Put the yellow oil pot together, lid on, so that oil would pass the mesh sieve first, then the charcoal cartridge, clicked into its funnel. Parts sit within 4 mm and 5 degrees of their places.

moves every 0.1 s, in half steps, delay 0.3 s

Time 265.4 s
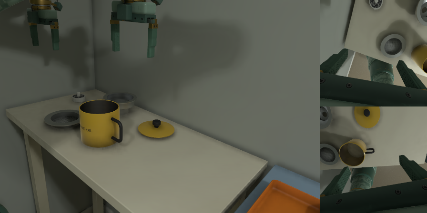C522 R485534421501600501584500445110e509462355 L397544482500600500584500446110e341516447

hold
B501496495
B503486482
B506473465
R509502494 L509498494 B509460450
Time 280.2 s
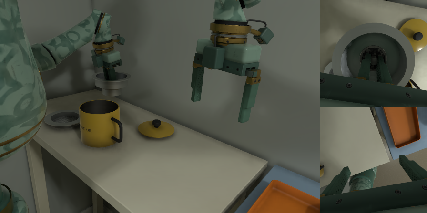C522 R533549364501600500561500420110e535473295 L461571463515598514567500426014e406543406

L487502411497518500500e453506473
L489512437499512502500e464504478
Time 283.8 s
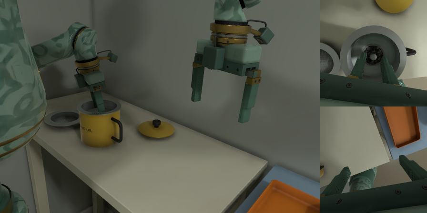C522 R533549364501600500561500420110e535473295 L457578433517598511549501413032e385546396

L407494558497464500500e446496495
L406506560500464500500e451496479
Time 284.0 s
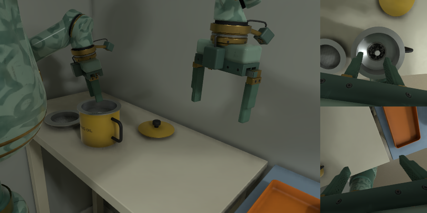C522 R533549364501600500561500420110e535473295 L453571436517598512555501416046e383546402

L407518558500466500500e459496468
L410532555502466501500e474496458
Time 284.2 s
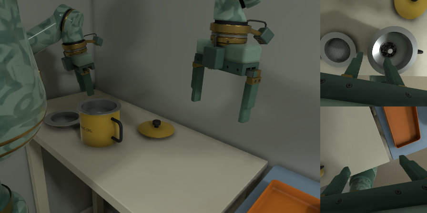C522 R533549364501600500561500420110e535473294 L443570442516598513564500423046e378546404

L415546554502466501500e500500443
L419558549500468500500e524500438
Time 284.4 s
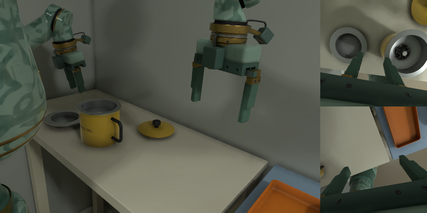C522 R533549364501600500561500420110e535473294 L434571448514598515573500432046e373545402

L424566546500470500500e527500450
L426568543500472503500e520498470
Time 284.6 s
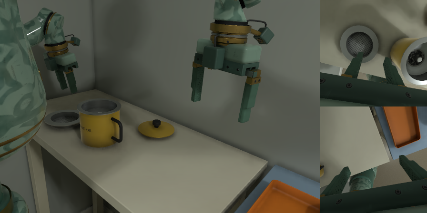C522 R533549364501600500561500420110e535473294 L425574453513598517581500441046e370545398

L431566539500474503500e504500488
L451554529502482501500e499500494
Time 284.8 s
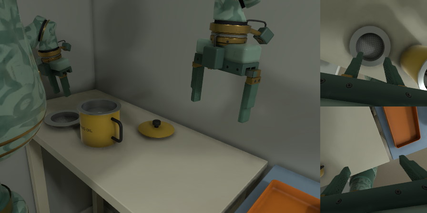C522 R533549364501600500561500420110e535473294 L417580458511598517587499450046e372545392

L473540517502490501500e504500495
L488522506e506500495
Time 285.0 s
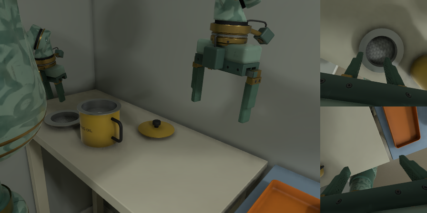C522 R533549364501600500561500420110e535473294 L409587463509598518591499459046e374545388

Le502500497
hold
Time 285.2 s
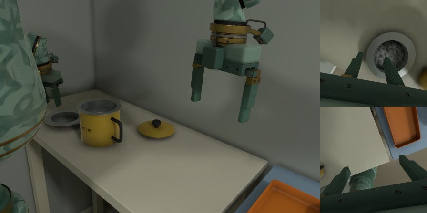C522 R533549364501600500561500420110e535473294 L405593466508598519593500464046e374545388

hold
L500512500e497500498
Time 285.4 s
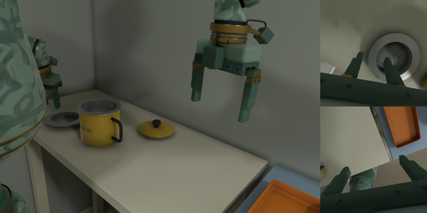C522 R533549364501600500561500420110e535473294 L404595466507598519594500465046e374545388

L501524498e497500498
L500536500501500498500e500500497
L500540500e498500499
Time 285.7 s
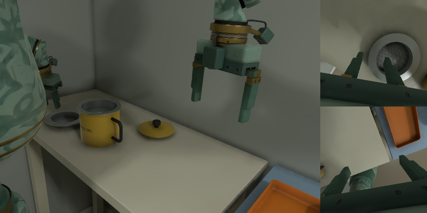C522 R533549364501600500561500420110e535473295 L404594466507598519594500465046e374545388

L498538499
L498528499
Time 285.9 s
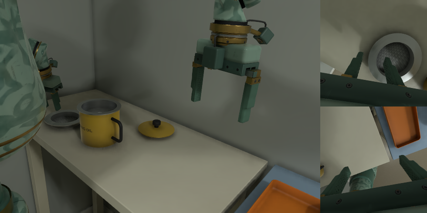C522 R533549364501600500561500420110e535473295 L404597466507598519594500465046e374545388

L501516498
hold
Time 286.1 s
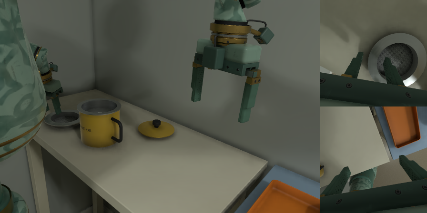C522 R533549364501600500561500420110e535473295 L404601466508598519594500465046e374545388

L500500500
L499498502500500500460
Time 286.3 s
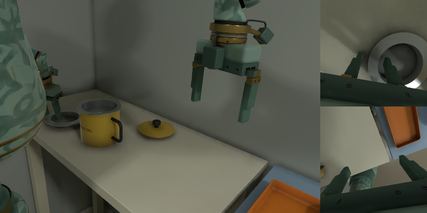C522 R533549364501600500561500420110e535473294 L404605466508598519594500465046e375545387

L500498500500500500460
L500500500500500500471
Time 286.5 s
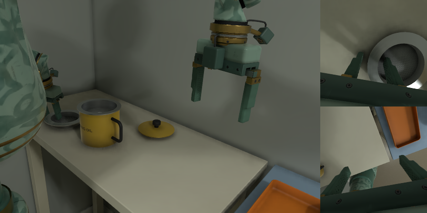C522 R533549364501600500561500420110e535473294 L404605466508598519594500465046e375545387

Le494498501
hold
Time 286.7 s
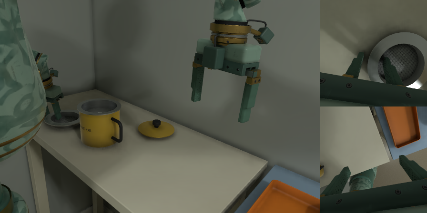C522 R533549364501600500561500420110e535473294 L404605466508598520594500465029e375545387

hold
hold
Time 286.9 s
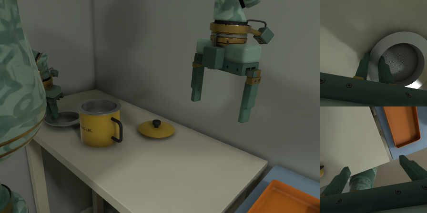C522 R533549364501600500561500420110e535473294 L404605466508598519594500465020e375545387

L500484500
L501466498
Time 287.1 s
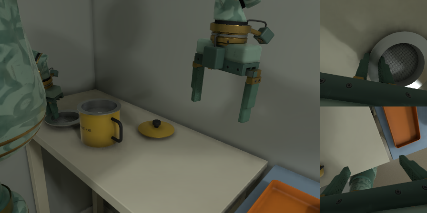C522 R533549364501600500561500420110e535473295 L404605466508598519594499465020e375545388

L509440494500504500500
L520420490500508500500e498500503
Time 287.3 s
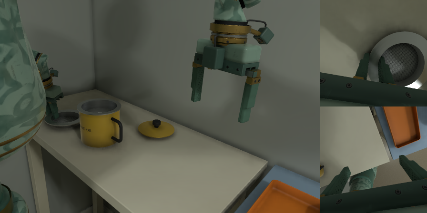C522 R533549364501600500561500420110e535473295 L404605466508598519594499465020e375545388

L530406487500510500500e511502506
L537404483499512502500e512504514
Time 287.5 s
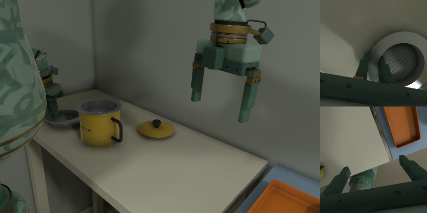C522 R533549364501600500561500420110e535473295 L405602466508598520594500465020e374545387

L543406479497516500500e495504534
L549414477498520499500e480502550
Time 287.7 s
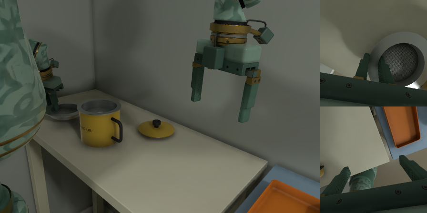C522 R533549364501600500561500420110e535473295 L406594465508598520593500462020e373545388

L568442468498526499500e489502549
L585470459498532499500e509502539
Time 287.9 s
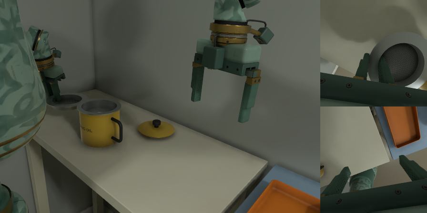C522 R533549364501600500561500420110e535473295 L410584463508598520591500459020e375545388

L596488454498534499500e526504529
L597494452498536499500e535502523
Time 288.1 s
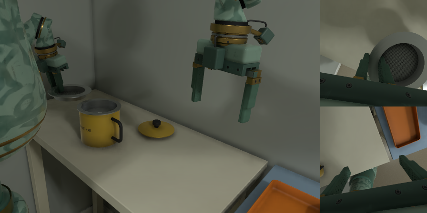C522 R533549364501600500561500420110e535473295 L415575461510598519588500452020e373545393

L594496453498536499500e543502519
L586498457498532499500e544502515
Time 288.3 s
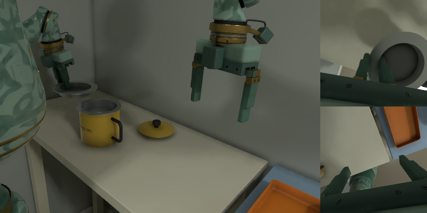C522 R533549364501600500561500420110e535473295 L424572457512598517582500443020e373546397

L564506468498524499500e536502502
L539512481498514499500e524500491
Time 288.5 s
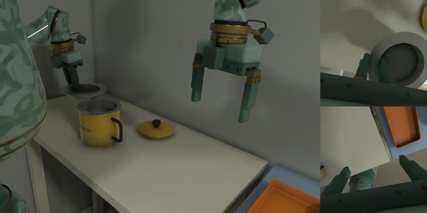C522 R533549364501600500561500420110e535473295 L434571452513598515575500433020e376546400

L517510490e511500488
L505504496501502498500e502500494
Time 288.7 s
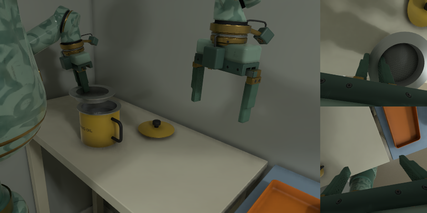C522 R533549364501600500561500420110e535473295 L443571447515598513566500425020e381546402

hold
hold
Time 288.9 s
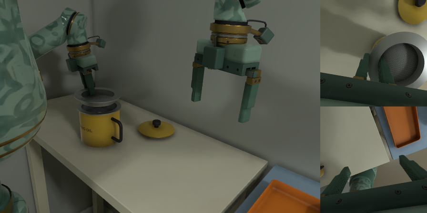C522 R533549364501600500561500420110e535473295 L447573445516598512562500421020e384546401

hold
hold
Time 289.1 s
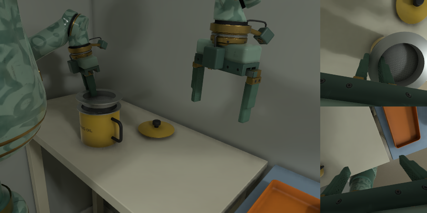C522 R533549364501600500561500420110e535473295 L448573445516598512561499421020e384546400

L498500499498500499500
L498504499
L498508499
L500510497
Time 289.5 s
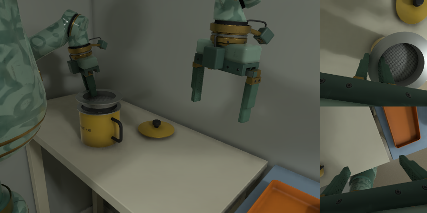C522 R533549364501600500561500420110e535473295 L448573445516598512561500421020e384546400

L500510497
L500510500
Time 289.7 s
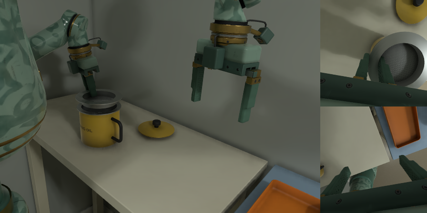C522 R533549364501600500561500420110e535473295 L448574445517598512561499421020e384546400

L500510500
L500510500
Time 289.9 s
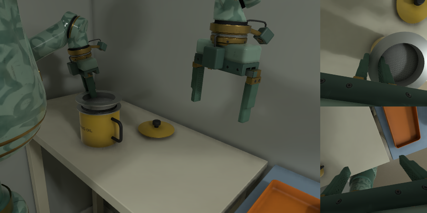C522 R533549364501600500561500420110e535473295 L448575445517598511561499421020e384546398

L498510499
L498510499
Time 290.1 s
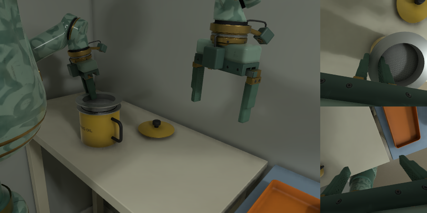C522 R533549364501600500561500420110e535473295 L448576445517598511561499421020e384546397

L500512500
L500512500
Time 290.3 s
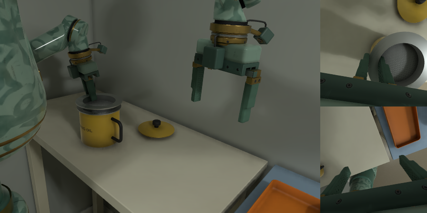C522 R533549364501600500561500420110e535473295 L448577445517598512561499421020e385546396

L500510500
L498508499
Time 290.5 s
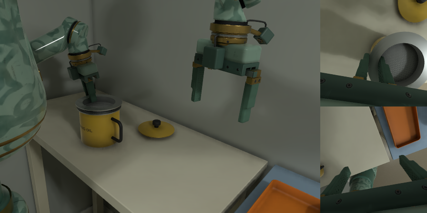C522 R533549364501600500561500420110e535473295 L448578445517598512561499421020e385546395

L498506499
hold
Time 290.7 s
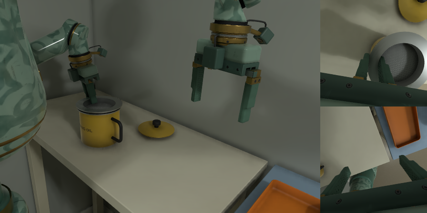C522 R533549364501600500561500420110e535473295 L448580445517598511561499421020e385546394

L500498500
hold
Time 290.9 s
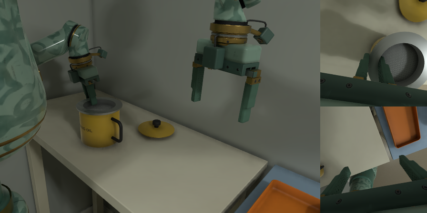C522 R533549364501600500561500420110e535473295 L448581445517598512561499421020e385546394

hold
hold
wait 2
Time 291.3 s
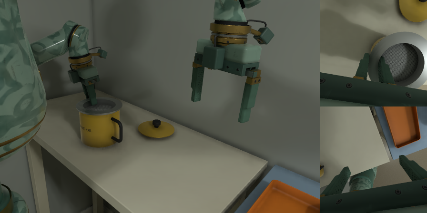C522 R533549364501600500561500420110e535473295 L448581445517598512561499421020e385546394

L500500500500500500526
hold
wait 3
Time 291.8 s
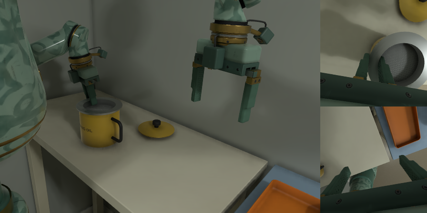C522 R533549364501600500561500420110e535473295 L448581445517598512561499421029e386546394

hold
hold
L498500499
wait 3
L497484500
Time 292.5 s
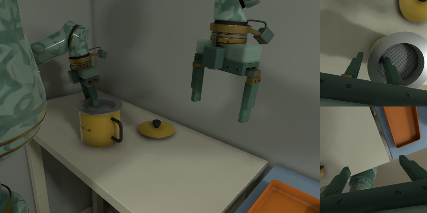C522 R533549364501600500561500420110e535473295 L448581445517598512561499421046e386546394

L502466501500502500510
L515448503500508500500
L534440505500516500500e516498576
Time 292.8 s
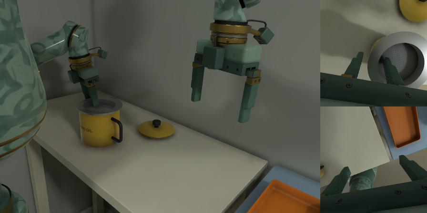C522 R533549364501600500561500420110e535473295 L448581445517598512561499421046e385546393

L557456507500524500500e533494577
L574482510500532500500
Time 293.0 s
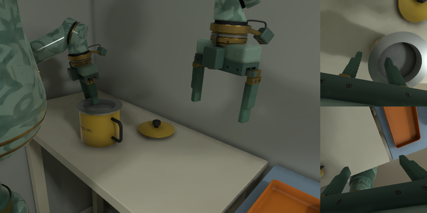C522 R533549364501600500561500420110e535473295 L448577445517598512561499421056e385546395

L582496511500536500500
L583498509498536499500
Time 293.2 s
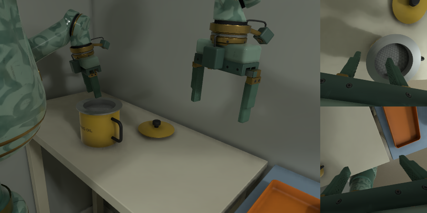C522 R533549364501600500561500420110e535473295 L451571445517598511557499418056e387546402

L583500509498536499500e566480529
L583506509501538498500e564478525
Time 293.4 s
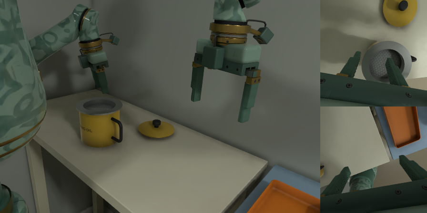C522 R533549364501600500561500420110e535473294 L459569446518598509547499412056e392545409

L582516511501538498500e564476515
L583528509501536498500e565474506
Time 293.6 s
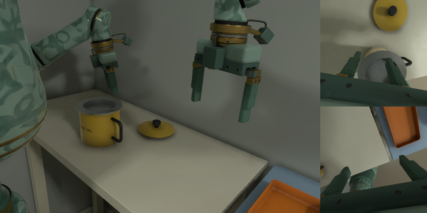C522 R533549364501600500561500420110e535473294 L467569447519598506536499407056e399544412

L581544508501536498500e567472500
L578558508502536497500e566468499
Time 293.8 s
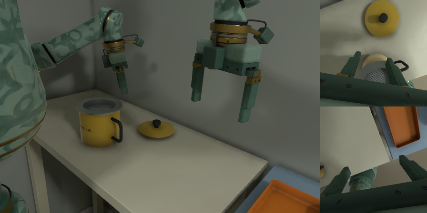C522 R533549364501600500561500420110e535473295 L476570448519598503523499403056e406541415

L573568509501532496500e563464502
L566568509501528496500e565458503
